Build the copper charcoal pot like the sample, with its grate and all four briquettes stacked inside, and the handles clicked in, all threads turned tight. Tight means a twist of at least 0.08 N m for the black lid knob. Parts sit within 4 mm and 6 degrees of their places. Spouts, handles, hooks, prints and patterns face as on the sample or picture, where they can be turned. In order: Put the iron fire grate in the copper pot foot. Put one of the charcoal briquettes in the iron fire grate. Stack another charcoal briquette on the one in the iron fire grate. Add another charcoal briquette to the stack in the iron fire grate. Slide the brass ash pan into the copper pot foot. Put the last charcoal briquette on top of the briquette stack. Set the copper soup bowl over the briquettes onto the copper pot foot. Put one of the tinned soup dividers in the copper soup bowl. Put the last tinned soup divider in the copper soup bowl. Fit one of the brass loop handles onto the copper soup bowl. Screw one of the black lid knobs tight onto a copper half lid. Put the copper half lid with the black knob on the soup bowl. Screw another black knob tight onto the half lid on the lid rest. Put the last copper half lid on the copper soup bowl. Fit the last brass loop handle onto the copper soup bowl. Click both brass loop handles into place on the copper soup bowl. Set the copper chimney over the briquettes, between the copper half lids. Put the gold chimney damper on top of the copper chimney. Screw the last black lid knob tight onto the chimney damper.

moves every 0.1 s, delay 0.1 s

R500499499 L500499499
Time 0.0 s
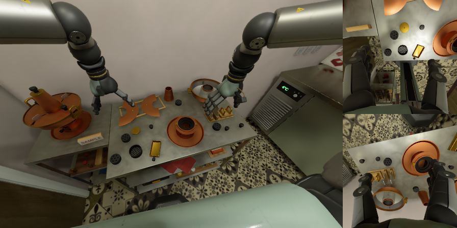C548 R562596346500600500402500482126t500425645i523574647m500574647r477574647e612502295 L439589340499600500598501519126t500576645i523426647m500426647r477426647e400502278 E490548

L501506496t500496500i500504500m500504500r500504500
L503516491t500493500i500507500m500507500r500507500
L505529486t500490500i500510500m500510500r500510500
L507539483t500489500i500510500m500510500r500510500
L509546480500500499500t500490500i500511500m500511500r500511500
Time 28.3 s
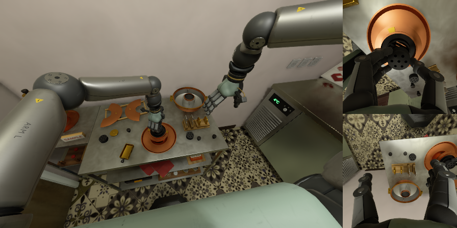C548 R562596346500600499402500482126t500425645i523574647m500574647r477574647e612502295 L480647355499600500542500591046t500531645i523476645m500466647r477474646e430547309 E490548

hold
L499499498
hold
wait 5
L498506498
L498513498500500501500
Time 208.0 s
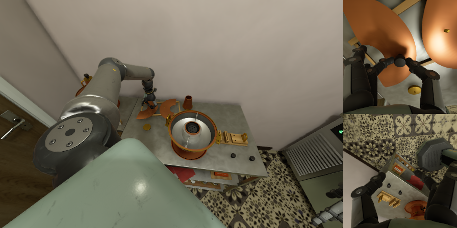C549 R642629259500600500422500437066t500458645i523603629m500541647r477602630e635530190 L460670419499600499585500447021t500521644i523422645m500482646r477421645e442558357 E543549

hold
L500498499t500489496m500516494r500501500
L500496499500498500500t500496499m500506498
L500497499500487500500t500501500m500499500r500499500
L500497498501473500500r500499500
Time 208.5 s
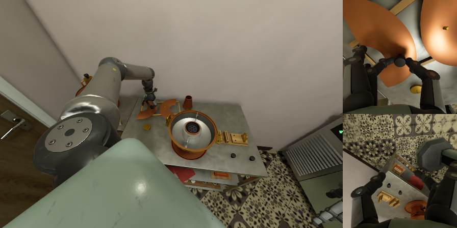C549 R642629259500600500422500437066t500458645i523603629m500541647r477602630e635530190 L460669419499600499586500450023t500521644i523422645m500481646r477422645e442558357 E543549

L500497498501461500500t500501500
L500498498500452500500t500501500m500500499
L499499498500448500500t500503500m500498500
L500499498501448501500t500505500i500492496m500494500r500492496
L499499498501448501500i500486492m500493500r500487492
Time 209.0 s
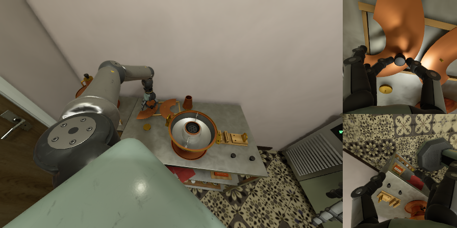C549 R642629259500600500422500437066t500458645i523603629m500541647r477602630e635530190 L460669419499600499593501537029t500524644i523421645m500478646r477420645e440562356 E543549

L500499498501448500500i500486492m500496500r500483489
L500499498501448500500t500502500i500487491r500485489
L500499498501448500500i500488491r500489491
L500499499500448501500i500490492r500493494
L500498499500448501500e507504500
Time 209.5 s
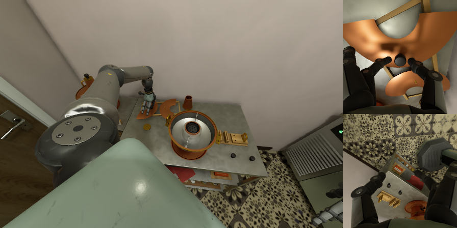C549 R642629259500600500422500437066t500458645i523603629m500541647r477602630e635530190 L460669419500600499530501595036t500528645i523402633m500474646r477401632e439565356 E543549

L501498499501448500500
L500499498501448500500r500498499
L500499498501447500500
L500499499501448500500
L499499499501448501500
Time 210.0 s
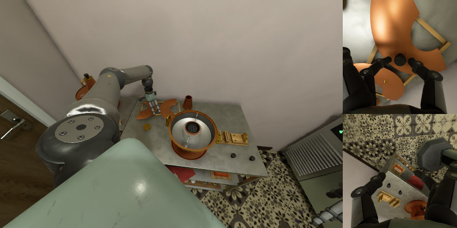C549 R642629259500600500422500437066t500458645i523603629m500541647r477602630e635530190 L460669419500600499438501578036t500528645i523398630m500474646r477397629e439567355 E543549

L500499498501448501500
L501498498501448500500
L500498499501448500500
L499499498500448500500
L500499498501448500500
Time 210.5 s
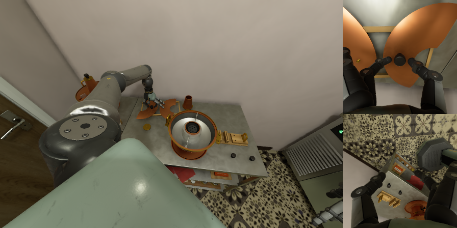C549 R642629259500600500422500437066t500458645i523603629m500541647r477602630e635530190 L460669419499600499400499493036t500528645i523398630m500474646r477397629e439571355 E543549

L500499499501448500500
L499499499501447500500
L500499499501448500500e506502502
L500499498501448501500
L500498498501449500500
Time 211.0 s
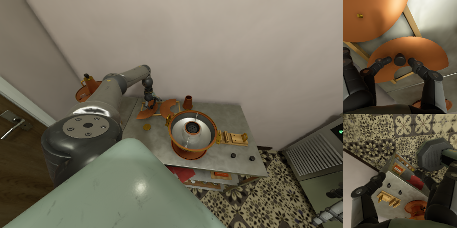C549 R642629259500600500422500437066t500458645i523603629m500541647r477602630e635530190 L460669420499600499459499409036t500528645i523398629m500474646r477397629e440573354 E543549

L499499497501449500500
L499498498501456500500
L500498499500466500500
L500499499500481500500
hold
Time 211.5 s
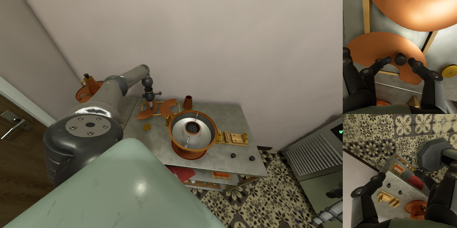C549 R642629259500600500422500437066t500458645i523603629m500541647r477602630e635530190 L460669420500600498527499404036t500528645i523398629m500474646r477397629e441575354 E543549

hold
hold
L500499498t500497500m500502500
L501500498t500494500m500506500
Lt500491500m500509500
Lt500489500m500511500
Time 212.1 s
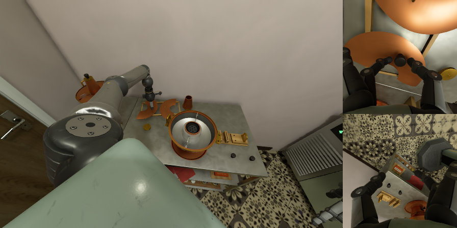C549 R642629259500600500422500437066t500458645i523603629m500541647r477602630e635530190 L461669420500600499528499404030t500525645i523398630m500477646r477397629e441576354 E543549

L500500499t500497500m500502500
L500501499500502500500t500495498i500502502m500508497r500502501
L500502499500513500500t500487494i500505504m500521490r500504504
L500501499500526500500t500479490i500506505m500531484r500506505
L500500498500538500500i500506505r500506505
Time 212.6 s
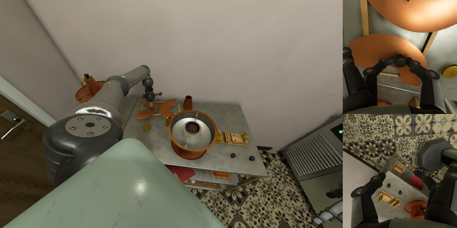C548 R642629259500600500422500437066t500458645i523603629m500541647r477602630e635530190 L461670420500600499515499401021t500521644i523401632m500482645r477400631e441576354 E543549

L500500499500547500500t500478491i500506505m500531485r500506505
L500500499499550500500i500507505r500506505
L500500499499552499500i500507505r500507505
L500500499499552499500i500507504
L500500499500552500500i500507504
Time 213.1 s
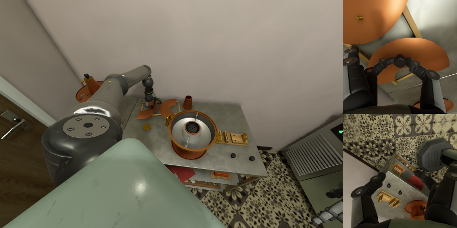C548 R642629259500600500422500437066t500458645i523603629m500541647r477602630e635530191 L461670420500600499434499425020t500520644i523410639m500482645r477409639e441574355 E543549

L500500499500552500500i500506504r500503502
L500500499499551500500i500507503r500504502
L500500499499550499500e505493503
L501500499499551499500i500502501
L501500499499552500500i500503501r500504502
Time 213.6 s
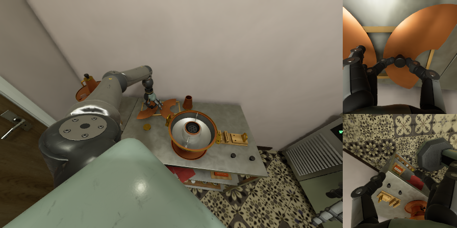C548 R642629259500600500422500437066t500458645i523603629m500541647r477602630e635530191 L461670420500600499401500511020t500520644i523420644m500482645r477415642e440571355 E543549

L501500498500551500500
L501500498500551499500
L500500498499551500500r500503501
L500499498499551500500
L500499498499551500500r500503501
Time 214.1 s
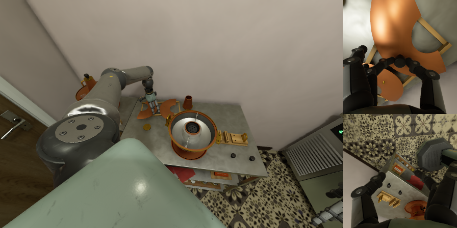C549 R642629259500600500422500437066t500458645i523603629m500541647r477602630e635530190 L461670420499600499452501588020t500520644i523423645m500482645r477419644e440568356 E543549

L500500498499551499500
L500500498499551500500
L500499498500551500500
L500499497500550499500
L499500498499543499500
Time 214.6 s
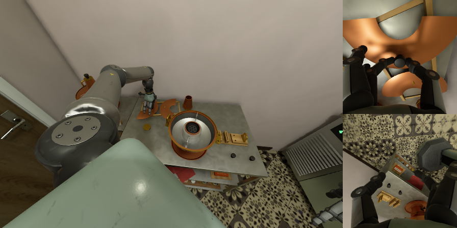C549 R642629259500600500422500437066t500458645i523603629m500541647r477602630e635530190 L461670419500600499551501586020t500520644i523423645m500482645r477421645e440564356 E543549

L499499498499533500500
L500499498500518501500
L500500498500506500500
L499499498500501500500
hold
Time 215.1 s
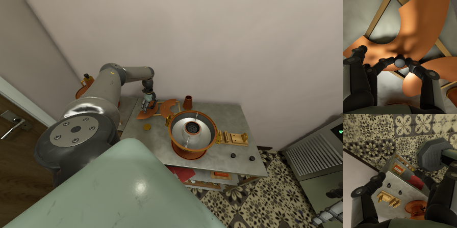C549 R642629259500600500422500437066t500458645i523603629m500541647r477602630e635530190 L461670419500600499576501566020t500520644i523423645m500482645r477421645e441563356 E543549

L499500499
L499501499
L499502499
hold
L499503499500501500500
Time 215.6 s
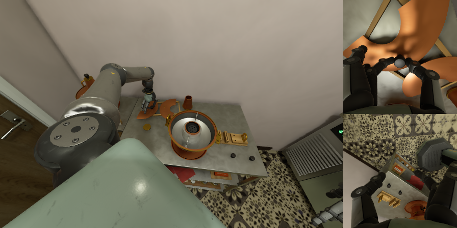C548 R642629259500600500422500437066t500458645i523603629m500541647r477602630e635530191 L460670420500600499575501566020t500520644i523423645m500482645r477421645e441564357 E543549

L499503499500505500500
L499503499500510500500
L499504499500513500500
L499503499500514500500
L499503499500514500500
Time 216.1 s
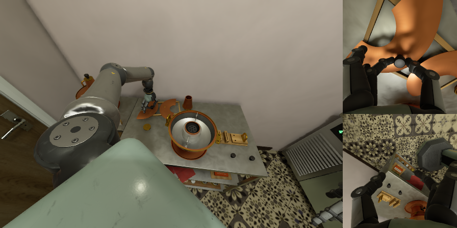C548 R642629259500600500422500437066t500458645i523603629m500541647r477602630e635530191 L461670420500600499585501553020t500520644i523423645m500482645r477421645e441563357 E543549

L499504499500513500500
L499504499500513500500
L499503499500514501500
L499503499499514501500
L499504499499514500500
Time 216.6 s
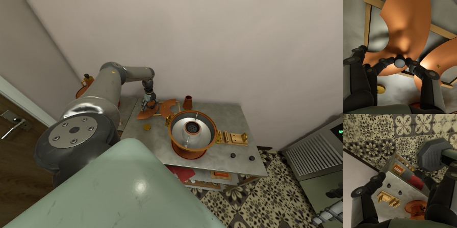C548 R642629259500600500422500437066t500458645i523603629m500541647r477602630e635530191 L461670420499600499595501531020t500520644i523423645m500482645r477421645e441562357 E543549

L499504499500513500500
L499503498500513500500
L498503499500510500500
L499504499500507500500
L499504498500505500500
